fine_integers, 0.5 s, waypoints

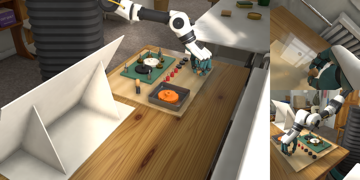R 605 -514 33, 0 0 -100, 85 -53 0, 13, tips 15 32 124, 24 61 125, 6 59 125, -10 40 64, -21 39 57. Base. Camera 305 -1421 550, 3 83 -56, 100 -3 1
60455,-51357,3271,-27458,-15213,15,1271,1518,3248,12388,2350,6092,12548,554,5945,12523,-970,4004,6363,-2113,3928,5716,0,0,0

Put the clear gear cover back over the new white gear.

60455,-51357,8271,-27524,-15208,-15,44,1615,5073,11751,2208,5095,12179,585,4855,12095,-960,4001,5809,-2076,3993,5313,-3,-36,-1
